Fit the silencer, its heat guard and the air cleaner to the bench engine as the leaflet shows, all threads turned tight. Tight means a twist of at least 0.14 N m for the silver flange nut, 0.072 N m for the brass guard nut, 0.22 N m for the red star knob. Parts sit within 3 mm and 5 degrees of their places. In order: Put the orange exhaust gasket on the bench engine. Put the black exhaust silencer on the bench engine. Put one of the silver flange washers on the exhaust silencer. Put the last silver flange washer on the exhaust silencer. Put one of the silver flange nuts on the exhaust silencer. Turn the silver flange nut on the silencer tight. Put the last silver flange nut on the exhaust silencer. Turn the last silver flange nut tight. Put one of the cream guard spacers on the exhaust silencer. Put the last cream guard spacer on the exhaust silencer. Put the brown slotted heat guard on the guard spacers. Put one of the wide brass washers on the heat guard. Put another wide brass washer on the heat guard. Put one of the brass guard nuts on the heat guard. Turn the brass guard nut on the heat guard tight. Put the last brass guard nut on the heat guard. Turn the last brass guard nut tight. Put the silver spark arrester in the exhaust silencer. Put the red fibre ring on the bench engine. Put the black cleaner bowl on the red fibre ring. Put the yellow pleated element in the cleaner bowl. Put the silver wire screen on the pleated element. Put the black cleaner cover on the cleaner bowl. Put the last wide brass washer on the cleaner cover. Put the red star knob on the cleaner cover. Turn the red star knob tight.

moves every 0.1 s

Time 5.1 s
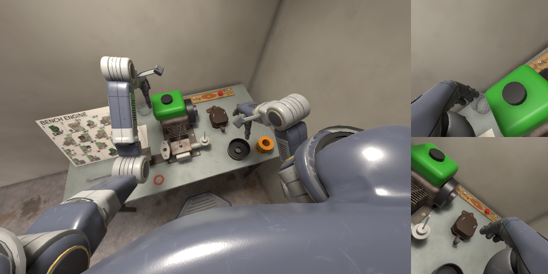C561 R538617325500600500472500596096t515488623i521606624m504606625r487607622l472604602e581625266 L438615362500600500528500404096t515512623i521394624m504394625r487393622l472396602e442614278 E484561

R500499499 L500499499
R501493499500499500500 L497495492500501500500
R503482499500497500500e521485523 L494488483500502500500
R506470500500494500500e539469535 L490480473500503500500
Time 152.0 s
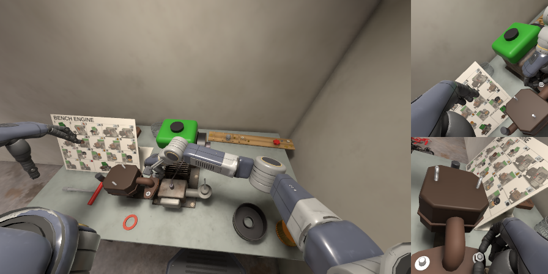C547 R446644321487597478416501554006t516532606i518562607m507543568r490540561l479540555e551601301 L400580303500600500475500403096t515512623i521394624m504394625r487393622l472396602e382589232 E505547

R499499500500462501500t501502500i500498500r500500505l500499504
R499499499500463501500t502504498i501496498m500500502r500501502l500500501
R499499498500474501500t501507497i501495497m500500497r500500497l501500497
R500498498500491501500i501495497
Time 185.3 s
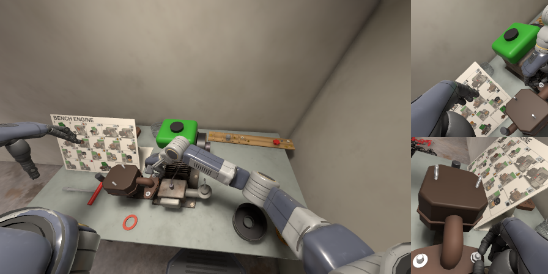C547 R446645322486597479419501559001t517534606i519557607m507543570r490540562l479540556e547612292 L400580303500600500475500403096t515512623i521394624m504394625r487393622l472396602e382589232 E505547

R500499497501542501500i501494497m500500497r500500497l500500498
R500499497501534501500t501504498i500497498m500500499r500500499l500500499
R499499498501523500500t500501500i500500499m500500501r500500501l500500501
R499499498500513500500t500499500i500502500m500500502
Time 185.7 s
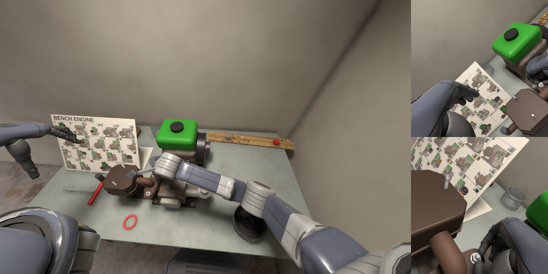C547 R446644322477597489458500591001t516534606i519557607m507543568r491540560l479540554e544617287 L400580303500600500475500403096t515512623i521394624m504394625r487393622l472396602e382589232 E505547

Rt501497500i500503500
R499500499t501497501i499503501r500500501
R500500500501501500500t501498500i500502500
Rt501499500
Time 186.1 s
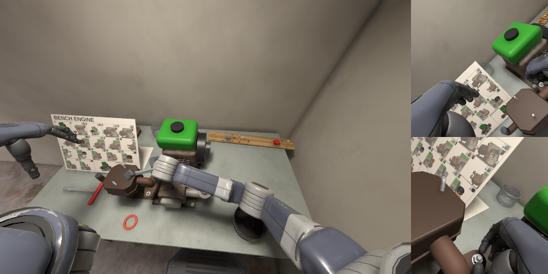C547 R446645322477597490462500593006t516531607i518560607m507543569r491540562l479540555e543617287 L400581303500600500475500403096t515512623i521394624m504394625r487393622l472396602e383589232 E505547

Rt501499499
R501499499500491500500
R500499499500471500500
R500500500500458500500t500501500i499502500m500500502r500500502l500500502
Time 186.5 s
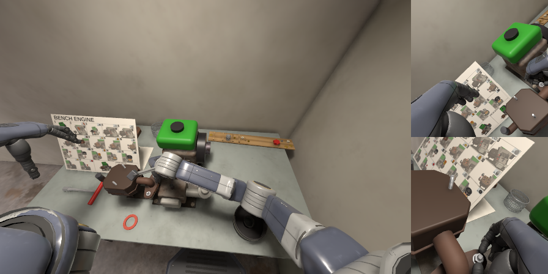C547 R446645321479597486444500583007t517530606i519560607m507543569r491540562l479540555e546616288 L400581303500600500475500403096t515512623i521394624m504394625r487393622l472396602e383589232 E505547

R500500501500455500500i499502501m500500503
R499499501500456500500t501502501i500499501m499500505r499500504l500499504
R499498501500457501500t500505501i500496501
R499498499500459501500t500504500i500498500
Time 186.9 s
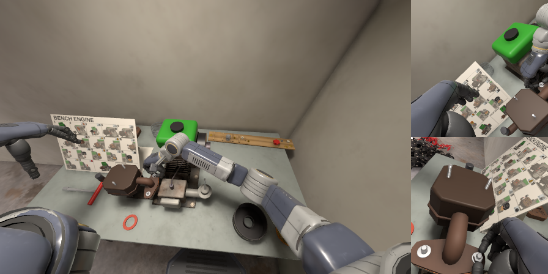C547 R446645322492597477408501538006t517531606i518561608m506543573r490540565l478539558e544608295 L400580303500600500475500403096t515512623i521394624m504394625r487393622l472396602e382589232 E505547

R499498498500472501500t500503499i500498499m500501500l501500500
R499498498500489501500t501505497i501496497m500500497r500500497l501501498
R501499499500511500500t501508495i501493496
R503499499500532500500t501507496m500500497l501500497
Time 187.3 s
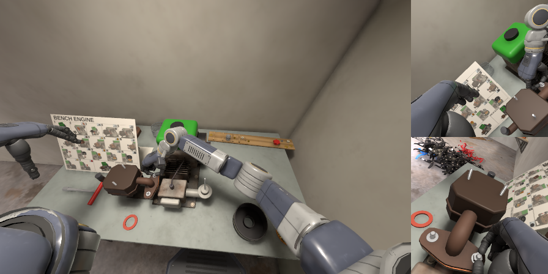C547 R446645322497597475401501514002t517534606i519558606m506543572r490540564l479539558e541605296 L400581303500600500475500403096t515512623i521394624m504394625r487393622l472396602e383589232 E505547

R503500498500542500500t501508496m500500497r500500497l501500497
R503499498500544500500m500500497e515516489
R502499498500543500500i501494498m500500497r500500497l500500498
R501499498501541500500t501507497m500500497r500501497l500500498
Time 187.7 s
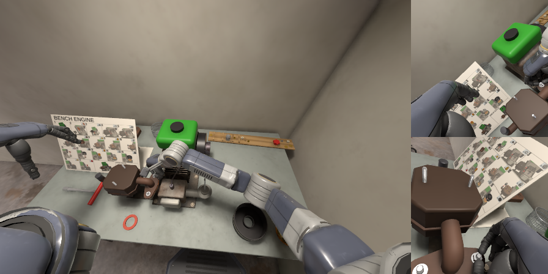C547 R446645322483597481429501571001t517534606i518558607m506543568r490540561l479539555e548613291 L400581303500600500475500403096t515512623i521394624m504394625r487393622l472396602e382589232 E505547

R501499498501535500500t501505498i501496498m500500499r500500499l500500499
R500499498500524501500t500501499i500500499m500500501r500500501l500500501
R500499499500506500500t501499500i500502500m500500502
R499500500500479499500t501497500i500503500
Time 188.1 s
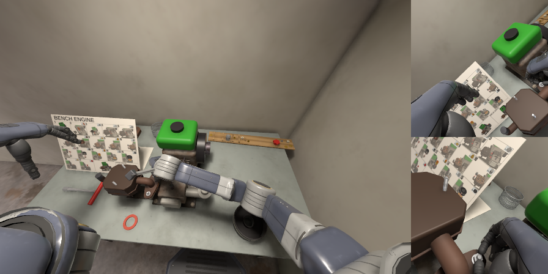C547 R446644321477597489457500590002t517534606i518558607m506543568r490540561l478539555e545616288 L400581303500600500475500403096t515512623i521394624m504394625r487393622l472396602e383589232 E505547

R500501501500460499500
R500501501500455500500t500498500
R500500501500455500500t500501500i500499501m500500506r500500505l501500504
R499498501501456501500i499500500
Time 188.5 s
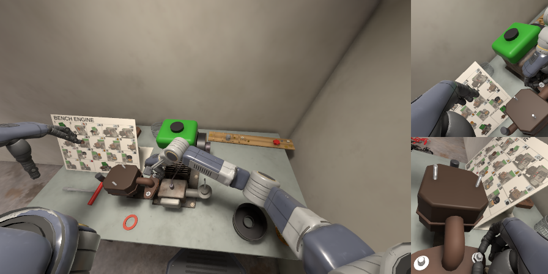C547 R446645321489597477412502547005t518531606i519561607m506543570r490540562l479539556e547610294 L400581303500600500475500403096t515512623i521394624m504394625r487393622l472396602e382589232 E505547

R498498499500458501500t500501500i499500500
R499498499500470501500t500501500i500499500l500500501
R500498499500487501500t500504499i500496499m500501499r500501499l500500499
R502499499500510500500t500507497i501493497m500500497r500500497l500500497
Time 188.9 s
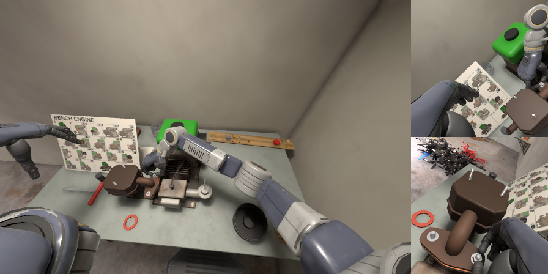C547 R446645322499597474400500506004t518532606i518560608m506543574r490540566l479539559e540603297 L400581303500600500475500403096t515512623i521394624m504394625r487393622l472396602e383589232 E505547

R503500499501530500500t501508497i501493497m500500497e524515495
R503500498501541500500t501507497i501494497m500500497r500500497
R503500497500543500500m500500497r500500497l501501498
R502499497499543501500m500500497l501501498
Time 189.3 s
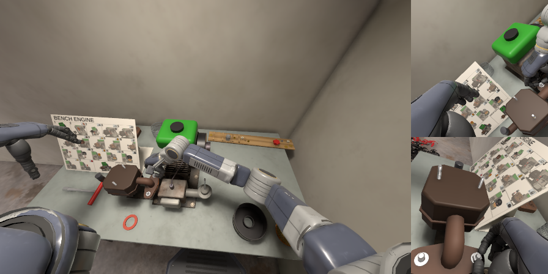C547 R446645322486597479418501557001t517535606i518558607m506543570r490540562l479540556e548610294 L400581303500600500475500403096t515512623i521394624m504394625r487393622l472396602e382589232 E505547

R501499497500542501500m500500497r500500497l501501498
R501499497500536500500t501504498i501496498m500500499r500500499l500500499
R500499498500525500500t500501500i500499500m500500501r500500501l500500501
R499499499500508500500t500499500i500501500m500500502
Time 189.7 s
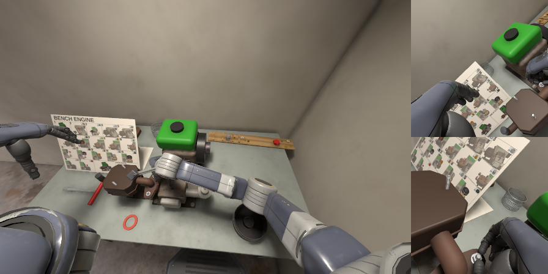C547 R446645322477597489457500590002t517534606i519558607m506543568r490540560l479540554e546615289 L400581303500600500475500403096t515512623i521394624m504394625r487393622l472396602e382589232 E505547

R499500500500482499500t501498500i500503500
R500501501500461499500t501497501e512487515
R500501501500455499500t500498500
R500499501500456500500i500500501m500500503r500500502l500499502
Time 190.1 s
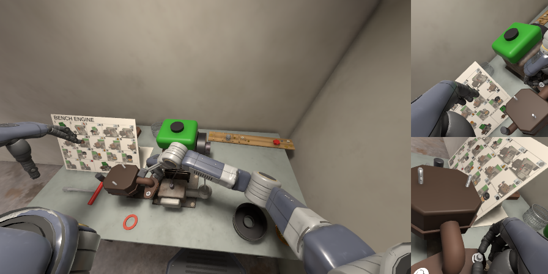C547 R446645321485597480422501562006t518531607i519561607m506543570r490540561l479540555e548611294 L400581303500600500475500403096t515512623i521394624m504394625r487393622l472396602e382589232 E505547

R499498501500457501500t500502499i500499500m500500505r500500504l500499504
R498498500500458501500t500505498i500497499m500500502r500500503l500499502
R499498499500468501500t501508497i501494497m500500497r500501498l500500499
R500498498500485501500t500500501i500499500m500500501r500500501l500500501
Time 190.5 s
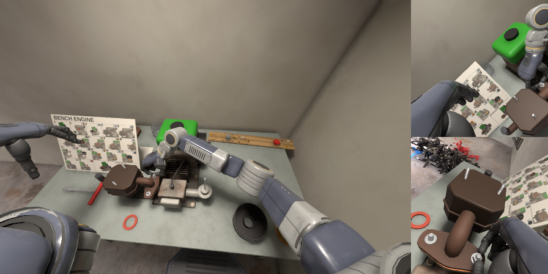C547 R446645322498597474400501509002t517534606i519558607m506543572r490540564l479539558e541602298 L400581303500600500475500403096t515512623i521394624m504394625r487393622l472396602e383589232 E505547

R501499499501507500500t500502499i500498499m500500501r500500501l500500501
R503500498501528500500t501505497i501496498m500500499r500500499l501501499
R504501498500540500500t500504498i500498499e522525486
R503500497500543500500t501505499i501496499m500500497e512525482
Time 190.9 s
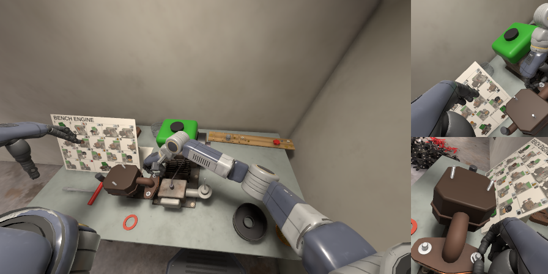C547 R446645322490597477409501541002t517534605i519559607m507543571r490540563l479540557e547608295 L400581303500600500475500403096t515512623i521394624m504394625r487393622l472396602e382589232 E505547

R502500497500544500500t501505498i501495498m500500497r500500497l500500498
R501500497500542501500t501506498i501494498m500500497l500500498
R500500497500537501500t501504498i501495498m500500498
R500500498500527500500t500502499i500499499m500500501r500500501l500500501
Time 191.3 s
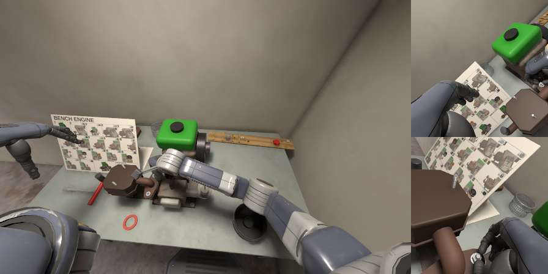C547 R446645322479597485444500583002t517534606i519558607m507543568r491540560l479540555e546616289 L400581303500600500475500403096t515512623i521394624m504394625r487393622l472396602e382589232 E505547

R499500498501511499500t500499500i500502500m500500502
R499500499501484499500t500498500i499503500m500500502r500500502
R499501501500462499500t501497500e512488514
R500500502500455500500i500502500
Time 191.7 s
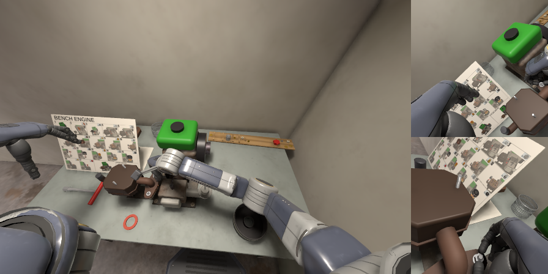C547 R446645321480597485442501581004t517533606i518560607m507543569r491540562l479540556e548614291 L400581303500600500475500403096t515512623i521394624m504394625r487393622l472396602e383589232 E505547

R500499501500455500500t500499500i500501500
R499498500500457500500t500501500i500499500m500500505r499500504l500499503
R498498500500458501500t501504499i500497499m500500503r499500502l500499502
R499498500500467501500t500503500i500498501m500500504r500500503l500499503
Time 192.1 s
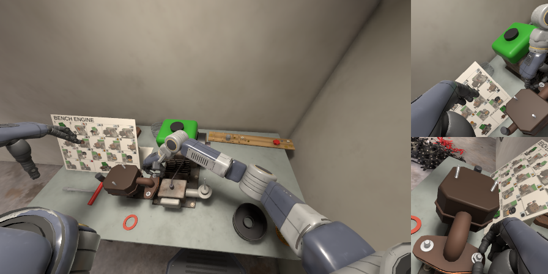C547 R446645322496597475402501520005t517532606i518560607m507543573r490540565l478539558e543605297 L400581303500600500475500403096t515512623i521394624m504394625r487393622l472396602e382589232 E505547

R500498499500483501500i500499500r500500501
R501499499500505501500t500503499i500498499m500500499r500500499l501500499
R503500499500527500500m500500497r500500497l501501498
R504500498500539500500t501504498i501497499l501500497
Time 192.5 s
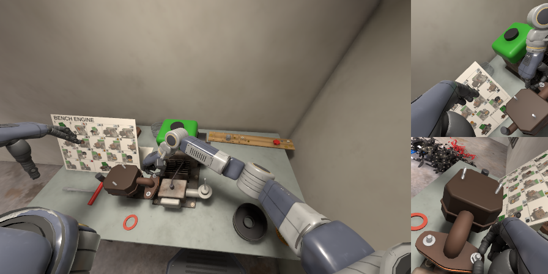C547 R446645322495597475403501524002t517534606i518559607m507543572r490540564l479539558e544606296 L400581303500600500475500403096t515512623i521394624m504394625r487393622l472396602e383589232 E505547

R502500497500543500500t501504498i501497499m500500497r500500497l500500497
R501499497501544500500t501505498i501495498m500500497r500500497
R501499497501542500500t501506498m500500497l500500498e498512490
R500499497500538501500t501505498i500496498
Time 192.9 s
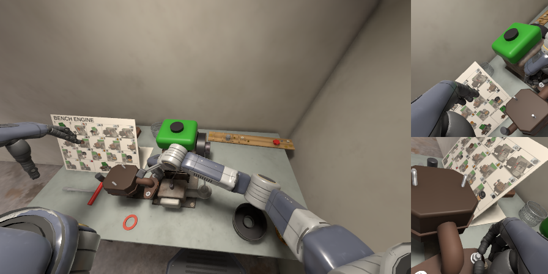C547 R446645322481597484437501578002t516534606i519558607m507543569r490540561l479539555e548613291 L400581303500600500475500403096t515512623i521394624m504394625r487393622l472396602e382589232 E505547

R500499498500528500500t501502499i500499499m500500501r500500501l501500500
R499499499501513500500t501499500i500502501m500500502l500500501
R498500500501487500500t501497500i500503500
R498500500500464499500i500503500
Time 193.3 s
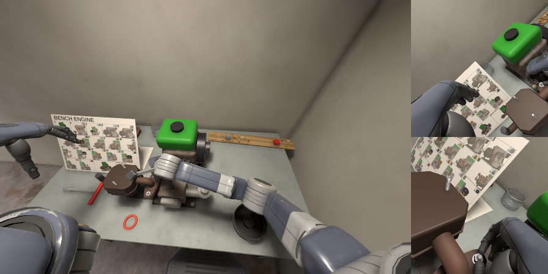C547 R446644322478597487450500587003t516533606i519559607m507543570r490540561l478539555e546615290 L400580303500600500475500403096t515512623i521394624m504394625r487393622l472396602e382589233 E505547

R500500502500455499500i500502500
R500500502500455500500
R499499501500456501500t501502500i499501501m499500504r500500504l501500504
R499498500501457501500t501503499i500498500m500500503l501500503
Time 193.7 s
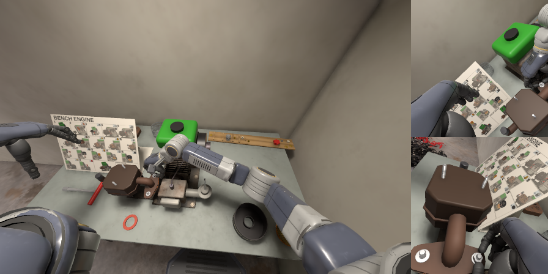C547 R446645322492597476407501537006t517531606i519561607m506543571r490540562l478539556e546607296 L400580303500600500475500403096t515512623i521394624m504394625r487393622l472396602e382589232 E505547

R499497499501466501500t501502501i500499501m500501504r500500504l500500503
R499498499500482501500t500501500i500499500m500501501l500500501
R501499499500502500500t500503499i500498499m500500499r500501499l500500499
R503500499500524500500m500500497r500500497l500500498e520511497
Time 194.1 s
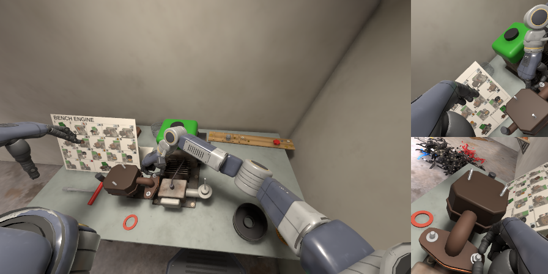C547 R446644322498597475400501510004t517533606i518560607m506544574r490540566l479539559e541603298 L400581303500600500475500403096t515512623i521394624m504394625r487393622l472396602e383589232 E505547

R503500498500539500500t500504499i500497499m500500497l501500497e523522488
R503499497500543500500m500500497r500500497
R502499498500543500500t501503499i500497499m500500497l500501498
R501500498501542500500t502504498r500501498
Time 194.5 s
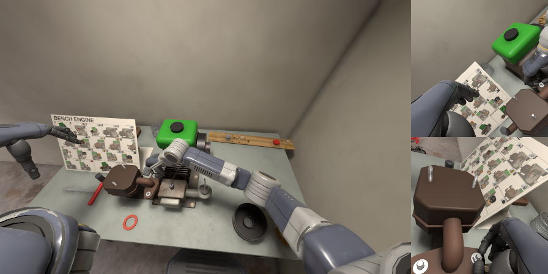C547 R446645322484597480425501566002t517534606i518559607m507544570r490540562l479539556e548612293 L400581303500600500475500403096t515512623i521394624m504394625r487393622l472396602e382589232 E505547

R501500498501539500500t501504499m500500498
R500499498501529500500t500502500i500499500m500500501r499500500l501499500
R500499499500517500500t499500500i500501500r500499501
R500500499500508500500t500498500i499503500l501499501
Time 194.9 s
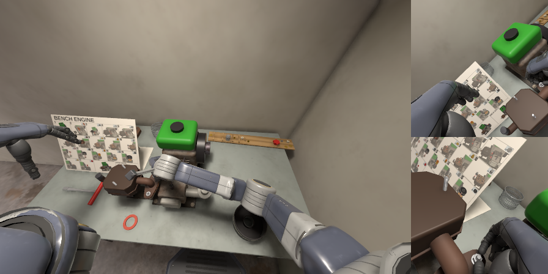C547 R446645322476597489460500592003t516533607i518558607m507544569r490540562l479539556e545616289 L400581303500600500475500403096t515512623i521394624m504394625r487393622l472396602e382589232 E505547

hold
Ri500502500
Ri500501500
R501499499500498500500
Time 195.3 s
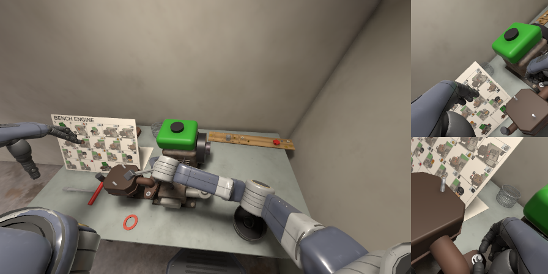C547 R446645322476597490462500592006t516532606i518561607m507544570r491540562l479539556e544616288 L400581303500600500475500403096t515512623i521394624m504394625r487393622l472396602e383589232 E505547

R501500500500482499500
R500500500500463499500i500501500
R500500501500455500500t501500500m500500502r500500502l500500501
R500499501500455501500m500500503l500500502
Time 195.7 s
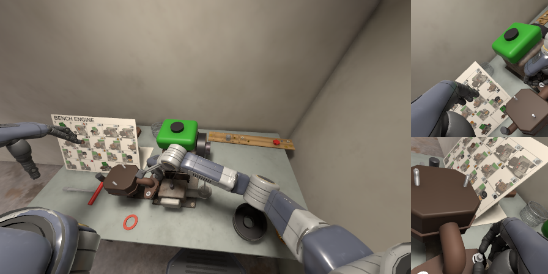C547 R446645321483597482431501572006t516532606i518562607m507544570r491540562l479539556e548613292 L400581303500600500475500403096t515512623i521394624m504394625r487393622l472396602e383589232 E505547

R499498501500456501500t501503500i500498501m500500504r500501503l500500503
R498498500500458501500t501503499i500498500
R498498499500465501500t501505498i501496499m500500499r499501499l500501499
R499498498500480501500t501507496i501494496m500500497r499500497l501500497
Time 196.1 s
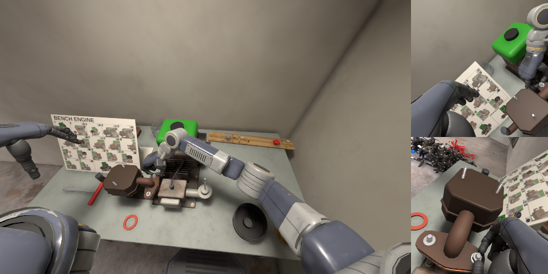C547 R446645322497597475401501517004t517533606i518561608m507543574r491540565l479539559e541604297 L400581303500600500475500403096t515512623i521394624m504394625r487393622l472396602e383589232 E505547

R501499498501500501500l501500497
R502500499501522500500t501508497i501495498m500500497r500500497l501500498
R503500498500538499500m500500497r500500497l500500498
R503500498500543500500m500500497l500500498
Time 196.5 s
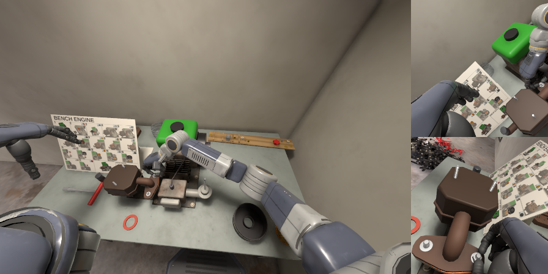C547 R446645322492597476407501536002t518535606i519559606m507544569r490540561l479539555e546608295 L400581303500600500475500403096t515512623i521394624m504394625r487393622l472396602e382589232 E505547

R502500497500544500500m500500497r500501497l500500498
R501500497500543500500m500500497l500501498e500513489
R501500497501540501500t500506497i500495498r500500498
R500499498501530501500t500503499i500498499m500500501r500499500l501500500
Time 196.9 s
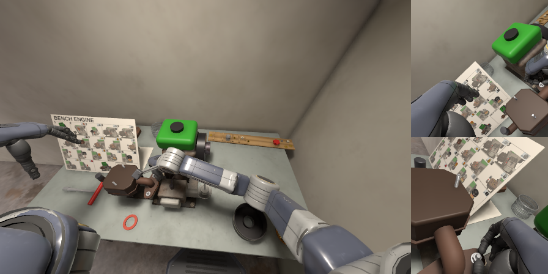C547 R446645322479597486447500585002t517534606i519559607m507544566r490541558l478540553e547614290 L400581303500600500475500403096t515512623i521394624m504394625r487393622l472396602e382589232 E505547

R500499499500517500500t501500500i500501500r500499501l500499501
R499500500500492500500t501498500i500502500
R499500500500467500500i500503500r500500501
R500500501500457499500
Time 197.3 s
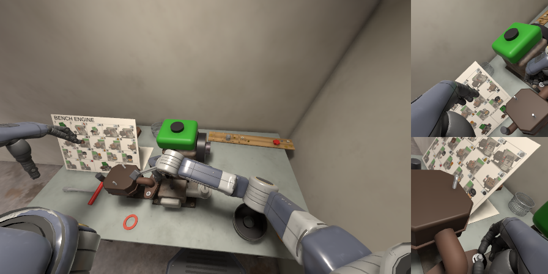C547 R446645321479597486445501584004t517533606i519560607m507544567r490540559l478539554e548614291 L400581303500600500475500403096t515512623i521394624m504394625r487393622l472396602e383589232 E505547

R500500501501456500500
R499499501500456501500t500502500i499499501m500500507r500500506l501500506
R499499500500457500500t501503499i500498500m500500506l501500505
R498498499500463501500t501506498i500496499m500500502r500501502l501501502
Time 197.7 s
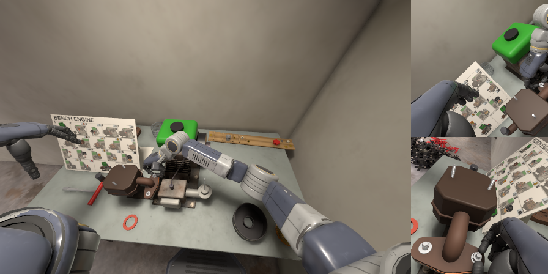C547 R446645322495597475403501525004t517533606i518561607m507543572r490540564l479539558e544605297 L400581303500600500475500403096t515512623i521394624m504394625r487393622l472396602e382589232 E505547

R499498498500478501500t501508496i501494497m500500497r500500497l501500497
R501498498500497501500r500500497l501500497
R502499499501520500500t501508496i501495498m500500497r500500497l500500498e518509498
R502499498501537500500m500500497r500500497l500500498e523521490
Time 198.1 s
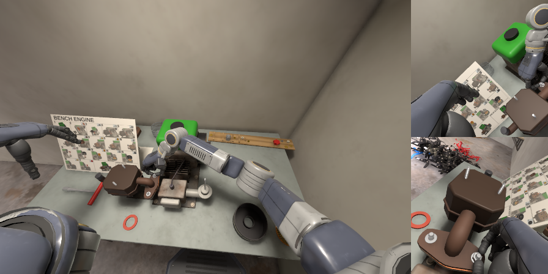C547 R446645322496597475402501519002t517534606i518559607m507543569r490540561l479539556e544604297 L400581303500600500475500403096t515512623i521394624m504394625r487393622l472396602e383589232 E505547

R502499497500543500500m500500497l500500498
R502499497500544500500i501494497m500500497r500501497l500501498e507522483
R501499497500543501500m500500497l500501498
R500499497501541501500t502507497
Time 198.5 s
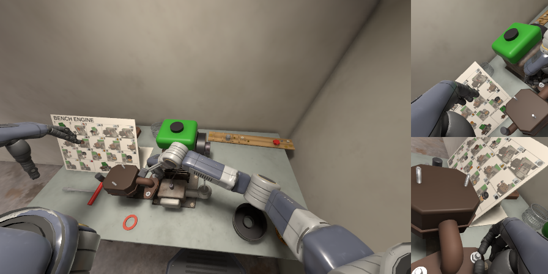C547 R447645322481597482433501575001t516535606i519558607m507543565r490541558l479540553e548614290 L400581303500600500475500403096t515512623i521394624m504394625r487393622l472396602e382589232 E505547

R499498497501531500500t501503499i500498499m499500500r500499500
R499499498500519500500t501500500i500501500m500500502r500499501l500499501
R498499499500496500500t501498500i500502500
R498500500501470500500t502498500i500503500e511491511
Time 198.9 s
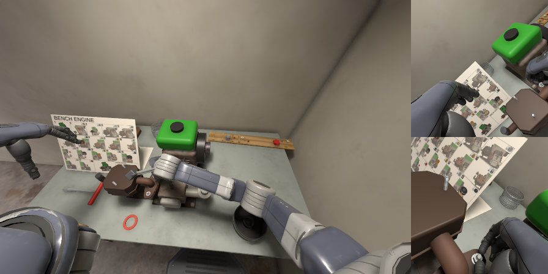C547 R446645322478597487453501588002t516534606i518559607m507543566r491540559l478539553e545616288 L400581303500600500475500403096t515512623i521394624m504394625r487393622l472396602e382589232 E505547

R500501501501457499500t501498500
R500500501500455500500
R499499501500456500500t501500500i500500501m499500508r500500507l501500506
R499498501500457500500t501503499i500499500m499500507
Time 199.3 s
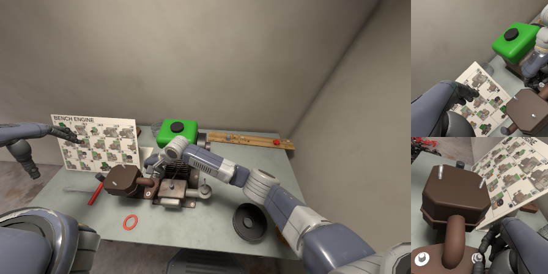C547 R446645322491597477409501541005t517532606i518561607m507543568r491540560l479539554e546608295 L400581303500600500475500403096t515512623i521394624m504394625r487393622l472396602e382589232 E505547

R499498499500462501500t501506498i500496499m500500503r499501503l500500503
R499498498500477502500t501508497i501493497m500500497r500500497l500500498
R500499498500495501500r500500497l501500497
R502500499500518500500t501508497m500500497r500500497
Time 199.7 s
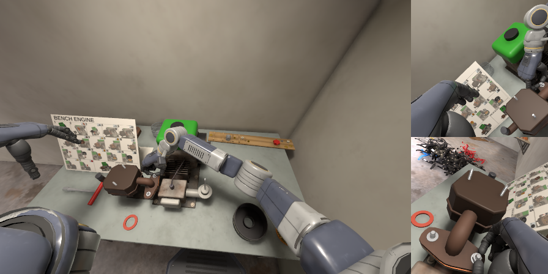C547 R446645322498597474400500508002t517534606i519558607m506543570r490540562l479539556e540603297 L400581303500600500475500403096t515512623i521394624m504394625r487393622l472396602e383589232 E505547

R503500499501536499500i501495498m500500497r500500497l501501498
R503500498501543500500t501508496m500500497l500500498
R502500497500544501500m500500497r500500497l500500498
R501500496500543501500i501494497m500500497l500500498
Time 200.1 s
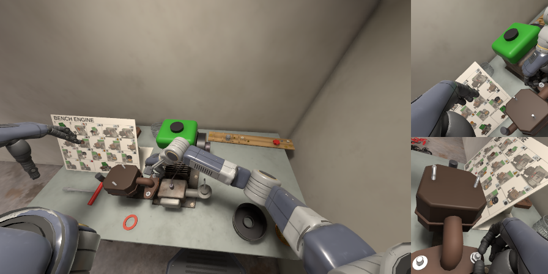C547 R446645322485597480422501562001t516535606i519558607m506543566r491540559l479539554e548611293 L400581303500600500475500403096t515512623i521394624m504394625r487393622l472396602e382589232 E505547

R500499497500541500500e492511490
R499499497501532500500t501503499i500498499m500500499
R499499498501521501500t501500500i500501500m500500502r500500501l500500501
R499499498501511501500t501498500i500502500
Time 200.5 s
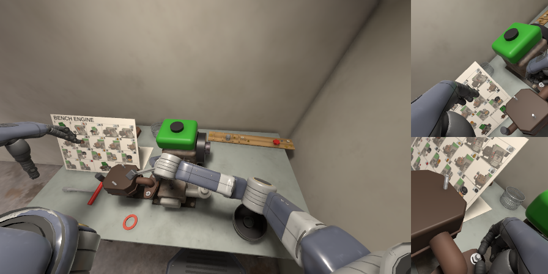C547 R447644322477597489459500591001t514534606i519558607m506543565r491540558l479540553e545615289 L400580303500600500475500403096t515512623i521394624m504394625r487393622l472396602e382589232 E505547

R499499499501504500500t502497500i500504500
hold
Rt500498500
hold
